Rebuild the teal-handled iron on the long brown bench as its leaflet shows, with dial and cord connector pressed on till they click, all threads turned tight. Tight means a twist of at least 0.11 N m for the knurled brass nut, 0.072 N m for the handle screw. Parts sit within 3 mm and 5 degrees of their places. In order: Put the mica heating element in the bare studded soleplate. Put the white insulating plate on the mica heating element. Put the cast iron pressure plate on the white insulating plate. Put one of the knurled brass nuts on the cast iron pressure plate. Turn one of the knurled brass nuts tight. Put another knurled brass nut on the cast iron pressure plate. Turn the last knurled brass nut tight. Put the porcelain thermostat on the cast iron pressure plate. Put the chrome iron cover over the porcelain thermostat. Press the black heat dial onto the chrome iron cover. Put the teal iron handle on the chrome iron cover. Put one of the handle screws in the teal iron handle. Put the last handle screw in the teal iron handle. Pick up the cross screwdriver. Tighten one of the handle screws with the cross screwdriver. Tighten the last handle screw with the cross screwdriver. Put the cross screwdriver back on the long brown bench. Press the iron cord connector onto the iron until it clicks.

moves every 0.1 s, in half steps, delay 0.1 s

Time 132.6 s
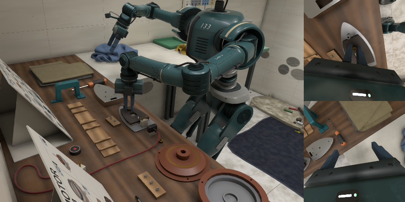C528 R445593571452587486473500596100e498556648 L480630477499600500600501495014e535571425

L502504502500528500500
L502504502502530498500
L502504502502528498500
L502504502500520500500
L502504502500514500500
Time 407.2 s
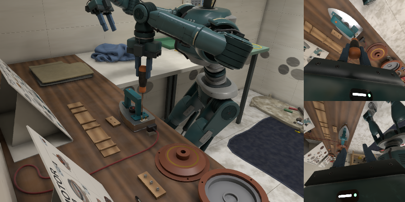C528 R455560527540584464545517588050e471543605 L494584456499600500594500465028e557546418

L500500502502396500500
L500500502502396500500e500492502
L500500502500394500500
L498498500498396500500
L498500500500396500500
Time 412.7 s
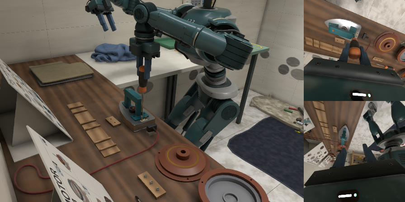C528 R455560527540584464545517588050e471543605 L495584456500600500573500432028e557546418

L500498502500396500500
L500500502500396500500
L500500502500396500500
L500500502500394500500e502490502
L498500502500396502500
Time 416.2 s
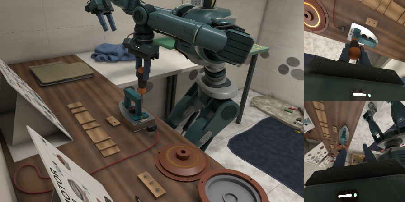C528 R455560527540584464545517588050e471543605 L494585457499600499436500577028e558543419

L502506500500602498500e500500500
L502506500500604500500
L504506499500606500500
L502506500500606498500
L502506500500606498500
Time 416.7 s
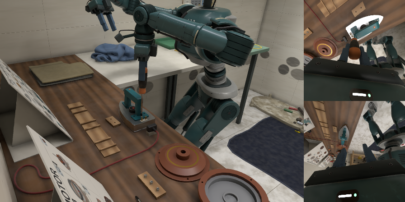C528 R455560527540584464545517588050e471543605 L494585457499600500523501597028e558544419

L502506500500604498500e502500500
L502506500500604498500
L502506498500606498500
L502506498500606498500
L502506498500604498500
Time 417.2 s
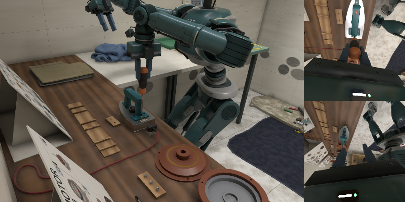C528 R455560527540584463545517588050e471543605 L494586457499600500593501536028e558545418

L502506498500604498500e504504497
L502506498500606498500
L502506498500604498500
L502506498500606498500
L500506498500606498500e502498500
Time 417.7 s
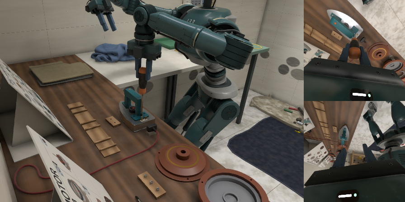C528 R455560527540584464545517588050e471543605 L494586457499600500588501452028e558546418

L500506498500598498500
L500498498500562498500
L502490500500516500500
L502488500500462500500
L502492502500418500500
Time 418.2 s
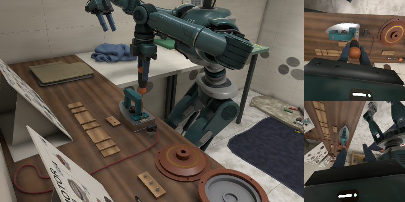C528 R455560527540584464545517588050e471543605 L494584456499600500545500411028e558546418

L500498502500398500500
L500500502500396500500e500492502
L500500502500396500500
L500498502500396500500
L500500502500396500500
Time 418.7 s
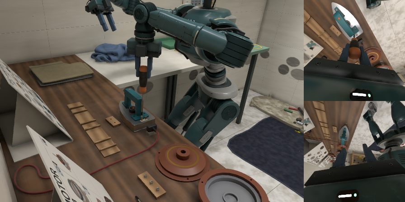C528 R455560527540584464545517588050e471543605 L495584457500600500599500484028e558545418

L500500502500396502500e502494502
L498500502500396502500
L498498500500396500500
L498500500502396500500
L498500500500396500500e502494500
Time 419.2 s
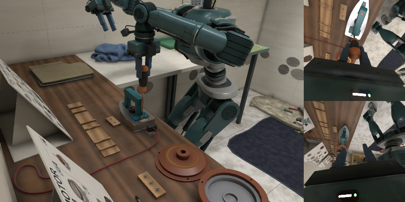C528 R455560527540584464545517588050e471544605 L494584457500600500569500573028e557544419

L500500500500396500500
L498500500500396500500
L498500500500396500500
L498500500500394500500e502492502
L500500500500394500500
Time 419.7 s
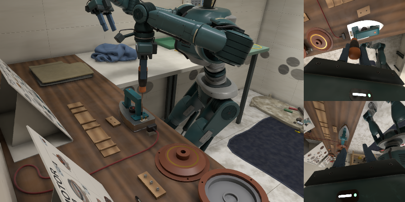C528 R455560527540584464545517588050e471543605 L494584457500600500487500599028e557543419

L500498498500396500500
L500498498500396500500
L498500498500396500500e500490502
L500500498500396500500
L500498498500394500500
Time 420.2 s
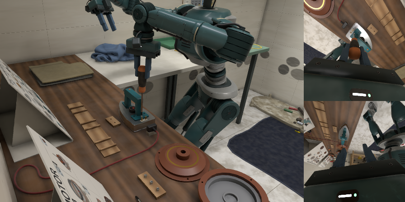C528 R455560527540584464545517588050e471543605 L494584457500600500406500535028e558542419

L500500500500396500500
L500502500500402500500
L502510500500440500500
L502516500500486500500
L500512500500542500500e504500499
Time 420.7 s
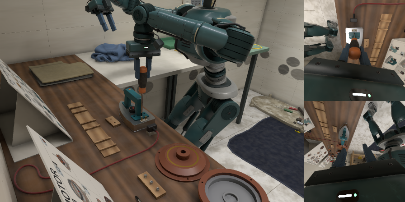C528 R455560527540584464545517588050e471543605 L494585456500600500408500462028e558542419

L500506500500586500500e500496502
L500506500500606498500
L500506502500610498500
L500506502500610500500
L500506502500604500500
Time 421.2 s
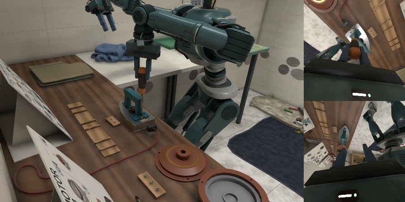C528 R455560527540584464545517588050e471543605 L494586457499600499409500541028e558542419

L500506500502566498500
L500506500502526498500
hold
hold
hold
L502508500502506500500
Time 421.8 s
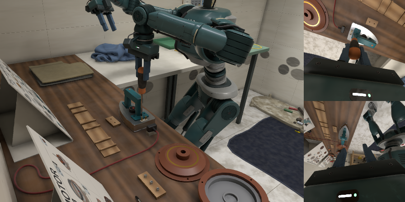C528 R455560527540584464545517588050e471543605 L494586457499600499432500573028e557543419

L502508500502540500500
L502508502500574498500e502498500
L500508502500590498500e500498500
L502508502500594498500e502506498
L502508500502596498500e502506498
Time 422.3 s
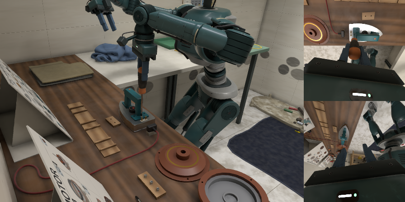C528 R455560527540584464545517588050e471543605 L494586457499600499462500592028e558543419

L502508500502596498500e500502500
L502508500500594498500
L504508499500594498500
L504508499502594498500
L504508499502590498500
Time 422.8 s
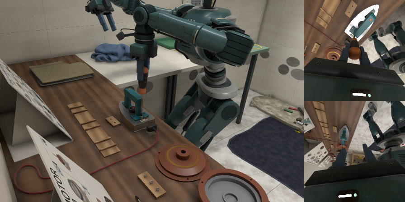C528 R455560527540584463545517588050e471543605 L494586457499600499554501584028e558544419

L502508500500558498500
hold
hold
L502508500502502498500
hold
hold
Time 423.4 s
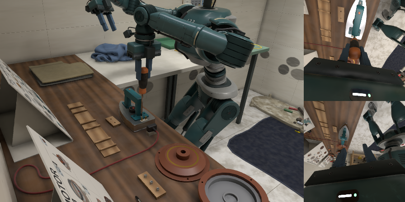C528 R455560527540584464545517588050e471543605 L494586457499600500584501555028e558545418

L502508500500524498500
L502508500500548498500
L502508498502558498500e504500499
L502508498502558498500e502494502
L502508500500558498500
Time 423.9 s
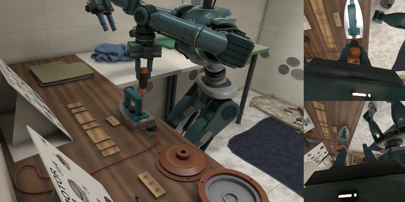C528 R455560527540584463545517588050e471543605 L494586457499600500597501525028e558545418

L502508500500558498500
L502508498500558498500
L502508498500556498500
L500508498500558498500
L500508498500558498500
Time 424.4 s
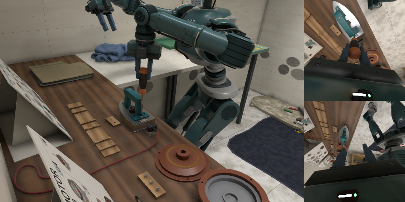C528 R455560527540584463545517588050e471543605 L495586457499600500596501473028e558545418

L500508498500558498500
L502508498500558498500
L502508498500558498500
L500508498500558498500
L500508498500558498500e500498500
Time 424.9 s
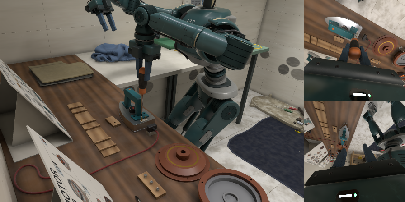C528 R455560527540584463545517588050e471543605 L494586456499600500569501428028e558546418

L500508500500558498500e500496500
L500508500500558498500
L500508500500558498500
L500508498500560498500
L502508498500558500500
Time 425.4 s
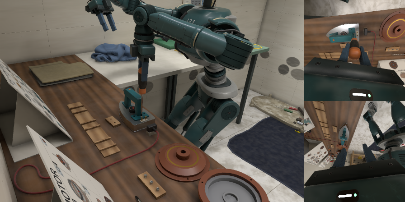C528 R455560527540584464545517588050e471543605 L494586456499600500524500403028e558546418

L502508498500544500500
L500508500500528498500
L500508500500522498500
L500500498500496500500
hold
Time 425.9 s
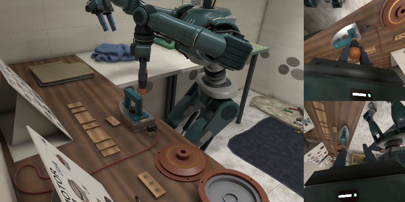C528 R455560527540584463545517588050e471543605 L494586456499600500496500400028e557547418

L500500500500496500500
hold
L500500500
L500500500500502500500
L500500500500512500500
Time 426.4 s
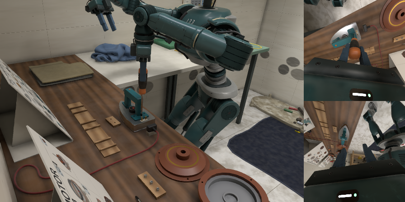C528 R455560527540584464545517588050e471543605 L494586456499600500500500400028e558547418

L500500500500522500500
L500500500500524500500
R500500500 L500500500500500500500
hold
hold
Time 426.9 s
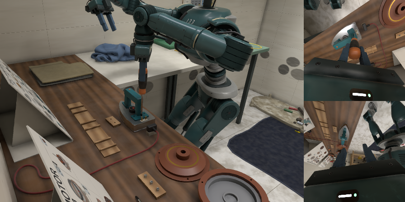C528 R455560527540584464545517588050e471543605 L494586456499600500492500400028e558547418

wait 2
L500498500
R500500500502504498500 L500494500500498500500
R500500500504508497500 L500488500500496500500
R500500500505516495500 L500470500500494500500
R500500500507522493500 L500450500500494500500
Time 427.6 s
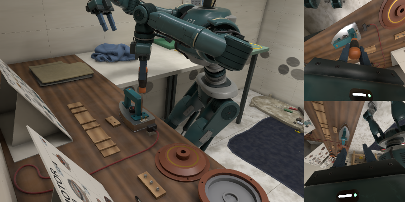C528 R455560527540584463549515586050e471543606 L494584456499600500494500400028e557547418

R500500500508528490500 L500428502500494500500
R500498500510532488500 L501414504500494500500
R502498500510534488500 L497418507502490500500
R502500500510534488500 L494434509502484500500e484466511
R500500500510534488500 L491456514502476500500e486470511
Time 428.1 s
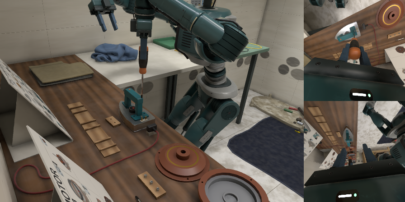C528 R455560527537584459572502569050e471542609 L494564457499600501503501400028e553541420

R500500500510534490500 L489472518502468500500e485480509
R500498500510534490500 L488484521502464502500e485484509
R500500500510532488500 L486488521502464502500e487484509
R500500500508528488500 L486490521502462502500
R500500500508524490500 L486492521504462499500
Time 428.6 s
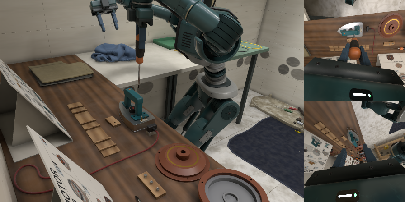C528 R455560527532584456590488543050e471541613 L490558462498600503533503406028e549534423

R500500500505518495500 L488492521504462499500
R500500500504512497500 L488492523504462499500
R500500502502506498500 L486492523504462499500
L486494521504462499500
L486494521504462499500
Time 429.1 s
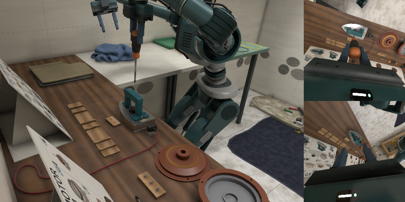C528 R455560527530584455594483531050e472540614 L487556468497600505565506424028e545531425

L486492523506462499500e492482510
L486492523506462499500e492482512
L488494523504462499500e492486510
L488494521504462499500e490488510
L486494521506462497500e490486510
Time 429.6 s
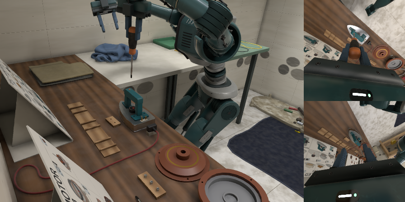C528 R455560527530584455594483531050e472540614 L484554474496600508586507449028e542527428

L486498523507462496500
L486498523506462497500
L486498523506462497500
L486498521507464495500
L486498521507464495500
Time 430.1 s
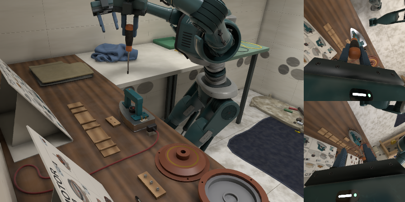C528 R455560527530584455594483531050e472540614 L480553480496599512599506487028e539524431

L488500523506462497500
L488500523506462497500
L486500523507464495500e493486514
L486502523507464493500
L488502523507462493500
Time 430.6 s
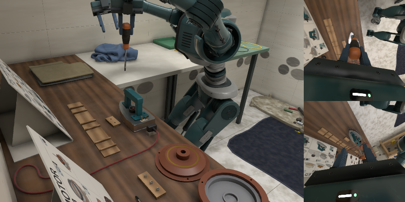C528 R455560527530584455594483531050e472540614 L476554486496598517598500522028e536522434

L488504521507462493500
L486504521509464492500
L486504523509464492500
L486504523507464493500
L488506523507464493500
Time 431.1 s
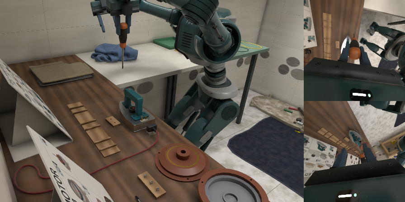C528 R455560527530584455594483531050e472540614 L473555492497598522586492551028e533520437

L488506523508464490500e494488511
L488508521508464490500
L486506523506464491500
L486508523508464488500
L488510523508466488500
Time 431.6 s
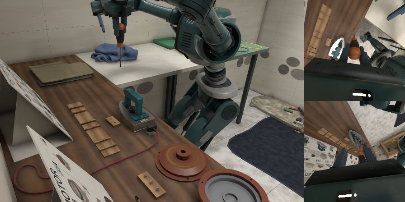C528 R455560527530584455594483531050e472540614 L469557499497596527559480578028e531517440

L488510523508466488500
L488508523508464488500
L486508521507464486500
L486510521507466486500
L488512523507466486500
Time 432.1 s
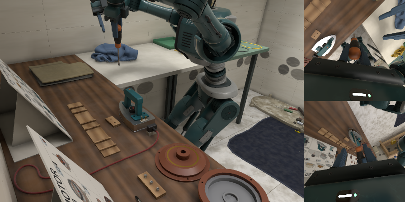C528 R455560527530584455594483531050e472540614 L466559505499594533527468591028e528517443

L488512523507466486500e492494512
L488510523509466484500e491492514
L488510521509466484500
L488512521507466484500
L488512523507468484500
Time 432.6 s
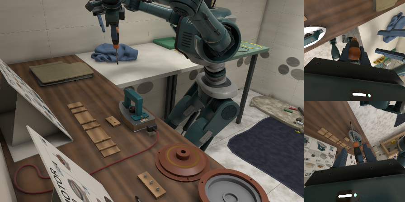C528 R455560527530584455594483531050e472540614 L462563511501592540492460591028e525516446

L490510520507472484500
L491508516506476487500
L492506512504482491500
L495504507503488495500
L499502504502494498500
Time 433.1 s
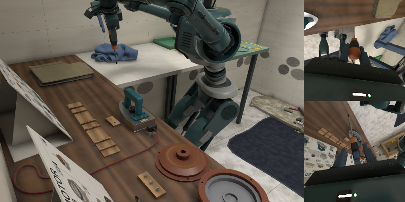C528 R455560527530584455594483531050e472540614 L460565515502589545468458585028e522516449

hold
hold
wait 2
R501504496
R502512491
R505522485
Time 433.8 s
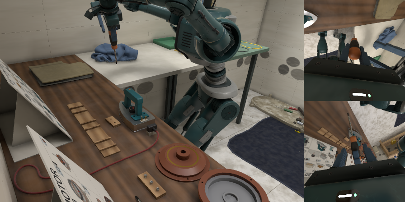C528 R455560527530584455594483531050e472540614 L460565516502589545465458584028e521516449

R508530480
R512536477
R511540475
R512536477
R513532481
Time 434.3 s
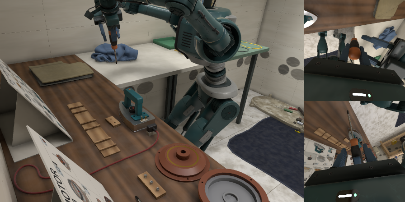C528 R458569521530584455594483531050e471544612 L460565516502589545465458584028e521516449

R508522488
R505514493
hold
hold
R500500500500500500460
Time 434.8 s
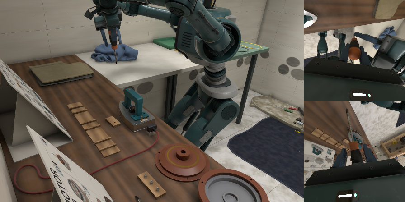C528 R460574518530584455594483531050e470546611 L460565516502589545465458584028e521516449

R500500500500500500460
R500500500500500500462
hold
hold
hold
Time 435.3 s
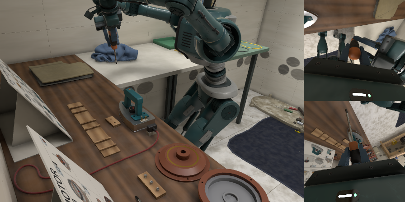C528 R460574518530584455593483531028e470546611 L460565516501589545465458584028e521516449

hold
hold
L502500500500500500527
hold
hold
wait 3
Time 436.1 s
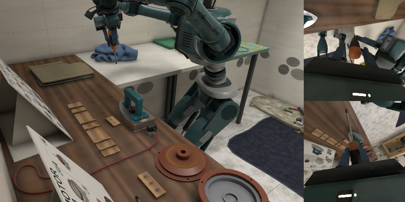C528 R460574518530584455594483531028e470546611 L460565516501589545465458584055e522516449

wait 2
L500498500
L500494498
L498484492
L499470486
R498502502500498500500 L501464475498500500500
R497506505501494504500 L505464462496500503500
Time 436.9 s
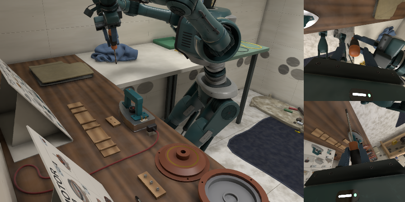C528 R460574518530584455594483531028e470546611 L460563514501589545465458584055e522515449

R493510505502488508500 L506480448491500508500
R489516508503482514500 L510502437484498513500e540492476
R486522511503478518500 L515530430479498516500e549496468
R482526514504474520500 L518550423475498519500e553504459
R480526514504470520500 L520562417474498521500
